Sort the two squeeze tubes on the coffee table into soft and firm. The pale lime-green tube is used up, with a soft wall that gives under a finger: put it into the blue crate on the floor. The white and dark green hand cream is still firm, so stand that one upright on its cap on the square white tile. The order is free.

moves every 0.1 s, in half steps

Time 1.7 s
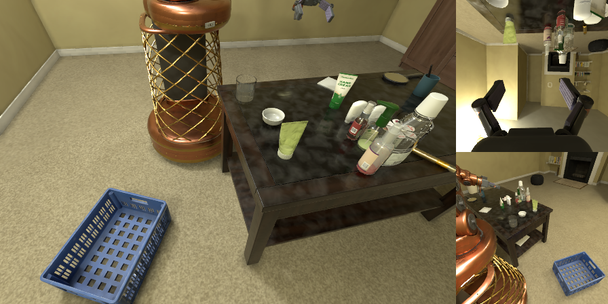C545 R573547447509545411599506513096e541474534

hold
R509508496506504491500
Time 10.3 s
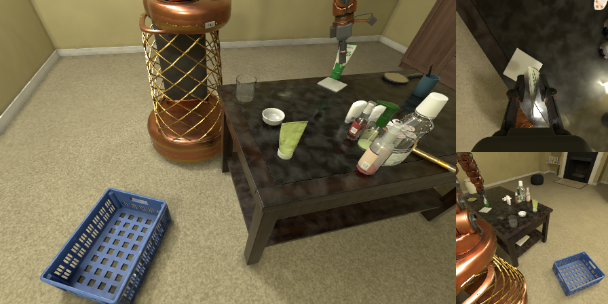C545 R622588475532594492475500403025e560487493

R524528539
R512520521502498499500
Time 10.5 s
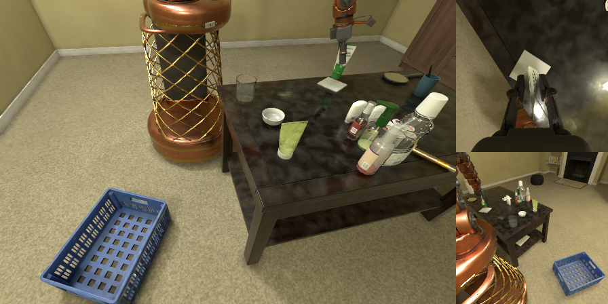C545 R625591480532594491476499403025e563490496

hold
hold
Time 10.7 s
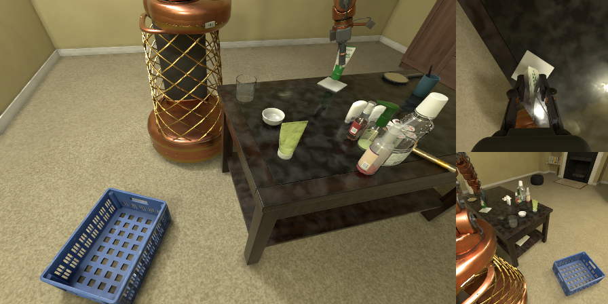C545 R626592481532594492476500403025e563491497

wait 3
R499498498
hold
hold
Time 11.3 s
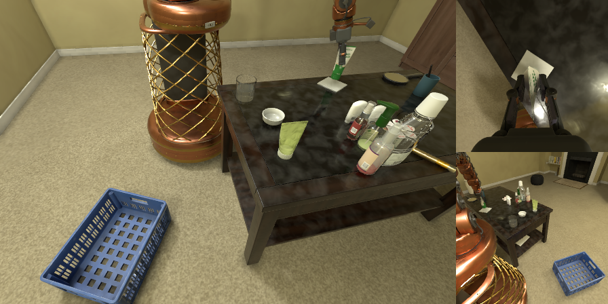C545 R625592481532594492476500403025e563490496

R499500498
hold
R500502500
R499516503
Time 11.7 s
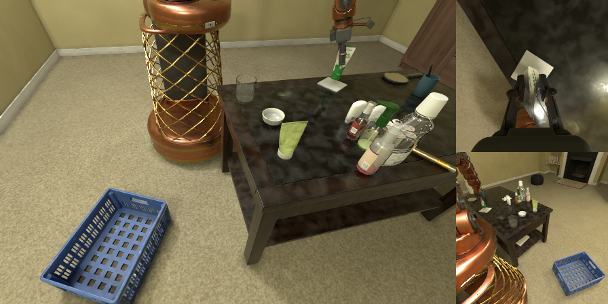C545 R625592481532594492476500403025e563491496

R499530503
R498534501
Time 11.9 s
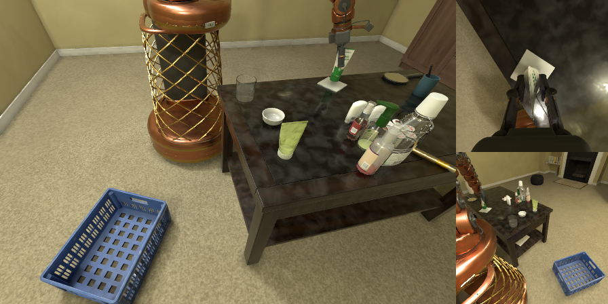C545 R625596481532594492476500403025e564493496

R497526499
R497516499
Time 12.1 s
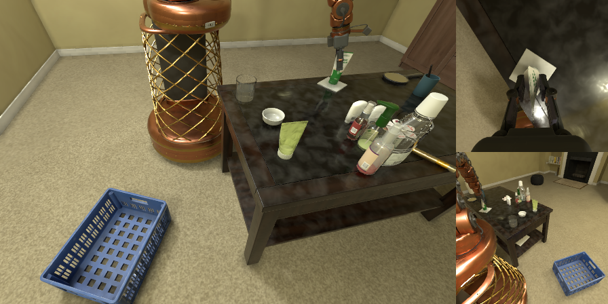C545 R625599481532594492476500403025e564496496

hold
R500500500
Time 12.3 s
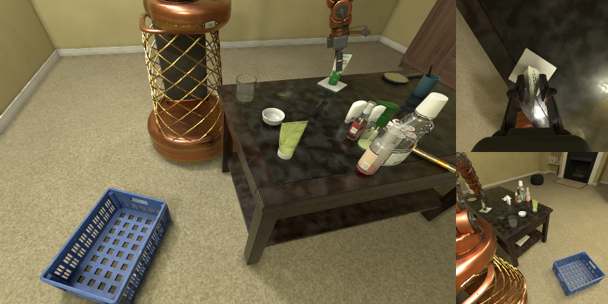C545 R625599481532594492476500403025e564496496

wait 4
R501502502
hold
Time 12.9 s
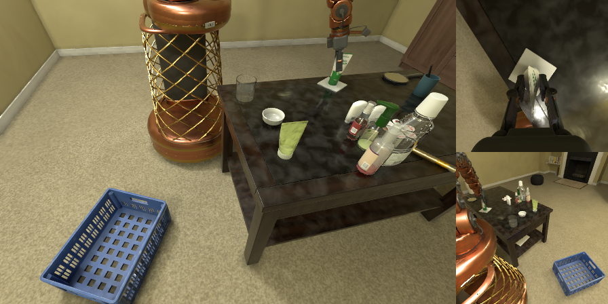C545 R625599481532594492476500403025e564496496

hold
hold
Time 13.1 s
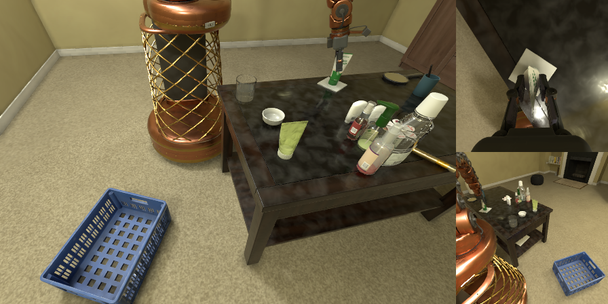C545 R625599481532594492476500403025e564496496

R500502500500500500538
hold
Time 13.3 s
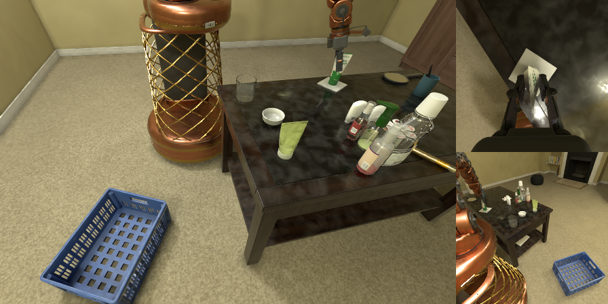C545 R625599481532594492476500403027e564496497

hold
hold
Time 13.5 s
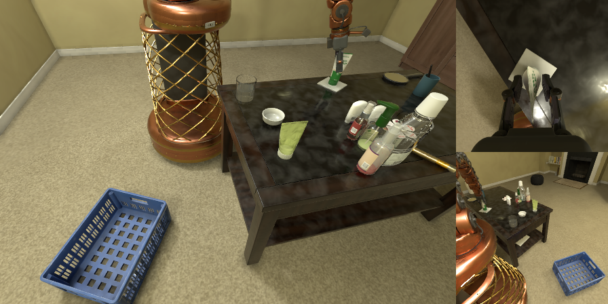C545 R625599481532594492476500403042e565497497

hold
hold
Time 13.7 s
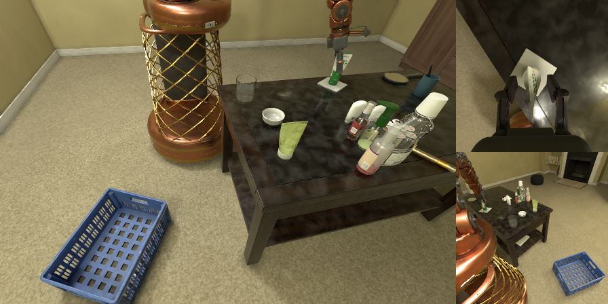C545 R625599481532594492476500403055e565496497

hold
hold
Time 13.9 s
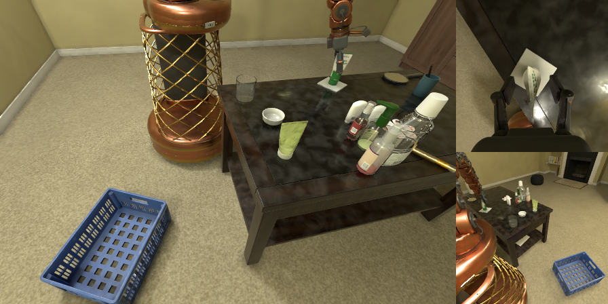C545 R625599481532594492476500403063e565496497

hold
hold
R489470502
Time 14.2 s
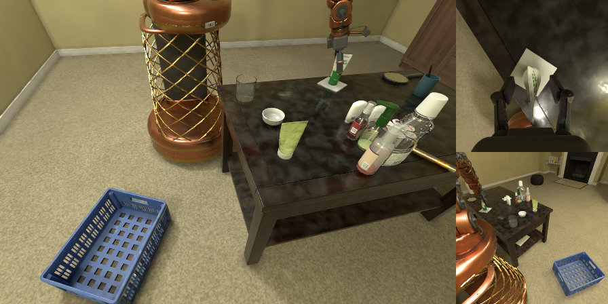C545 R625599481532594492476500403063e565496497

R479438505
R473408506
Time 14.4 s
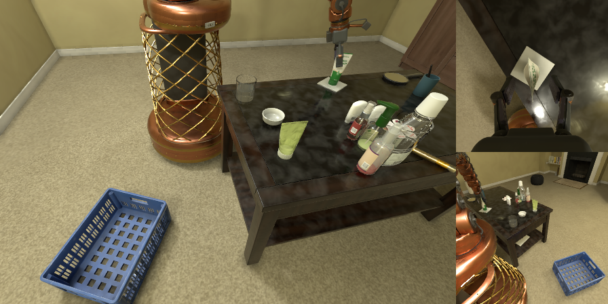C545 R622591482533594492476500403063e562490497

R470398506500502500500
R464396493500506500500
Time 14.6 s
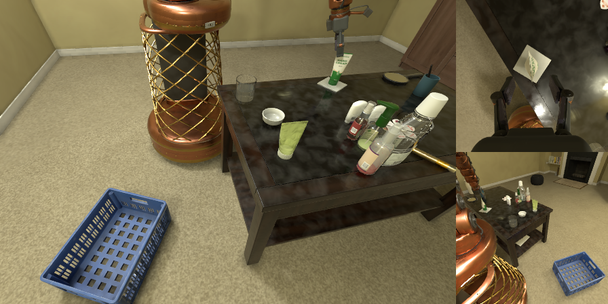C545 R619581482533594491475500403063e558480498

R459402472501512502500
R448428444501520502500e450434466
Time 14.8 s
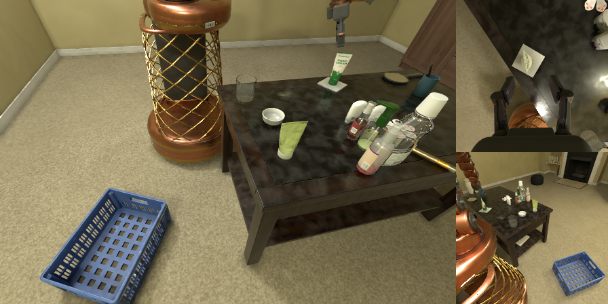C545 R614571478533594490470500405063e553471497

R439456420501526502500e453456452
R436478408499528503500e460474447
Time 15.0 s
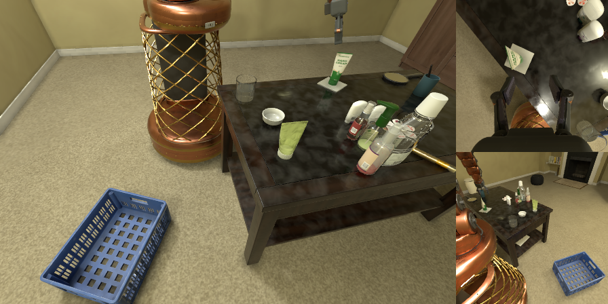C545 R607568469532594487461501408063e548466492

R434494402499530503500
R435500404498530501500
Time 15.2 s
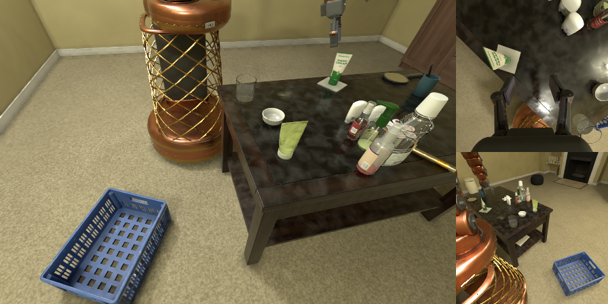C545 R600568459530594484451500413063e544465486

R436500401497530499500
R437500400497530499500
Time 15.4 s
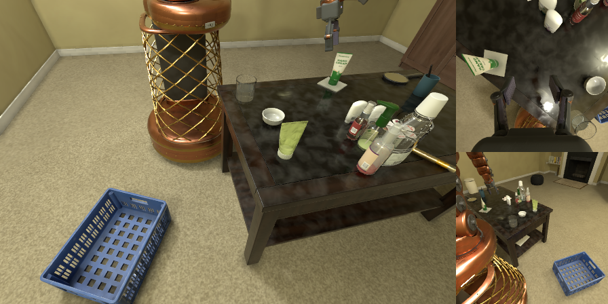C545 R596568452529594481444500417063e540464480

R436504401500530500500
R434504402500528500500
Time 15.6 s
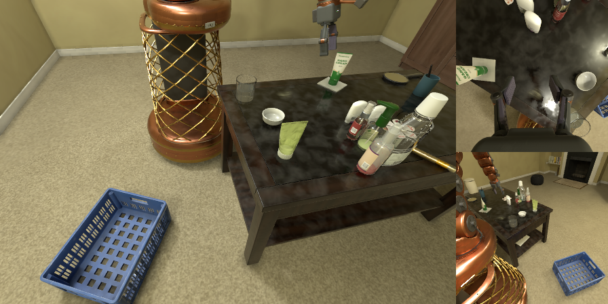C545 R587568438527594477434501425063e537464474

R434504402498528501532
R434504402498530501500
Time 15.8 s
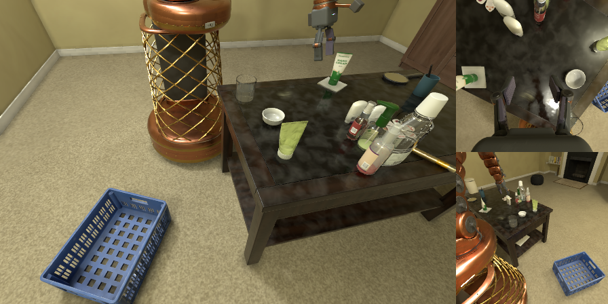C545 R581569428524594475427500432064e533464468

R435504404498530501500
R435504404498530501500
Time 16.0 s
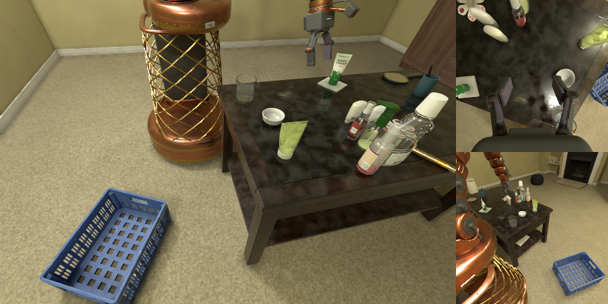C545 R574569418521594472420500440077e530465462

R435504404498530501500
R436502401497530499500
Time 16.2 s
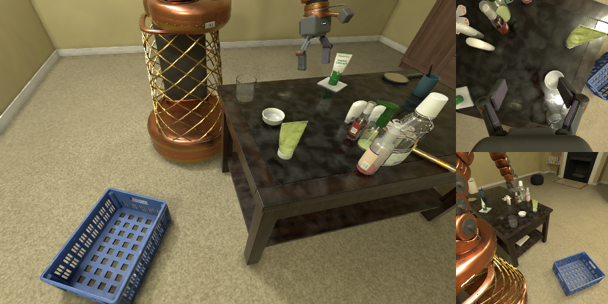C545 R567570408518594470414500450094e527466456

R436504401497528499500
R437510403497528499500
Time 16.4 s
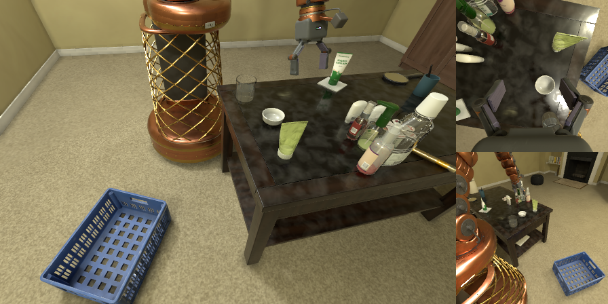C545 R560570397515594468409500458095e523468450

R438514404497528499500
R443520408497526499500
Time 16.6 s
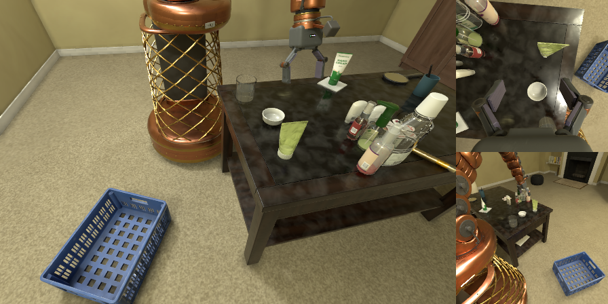C545 R554572387512593466405500468095e520470444

R449530416498522501500
R464544435498514501500
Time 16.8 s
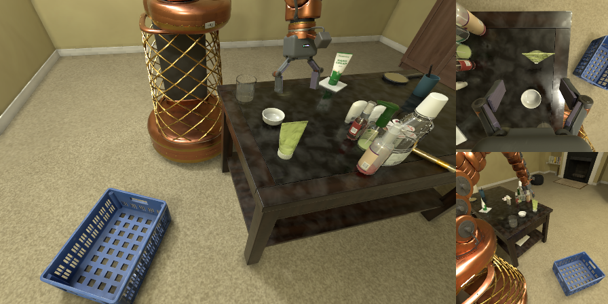C545 R550575381509594466404500473095e517475438

R482546455497506499500
R493530478
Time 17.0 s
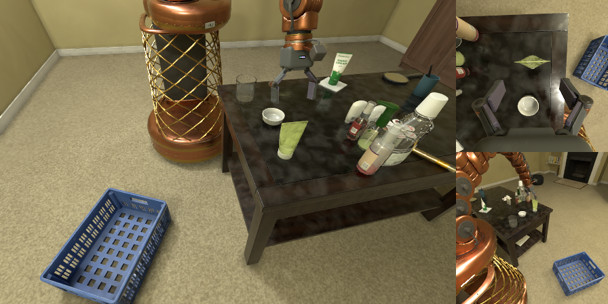C545 R547580375508594466403500476095e517480434

hold
R502500499
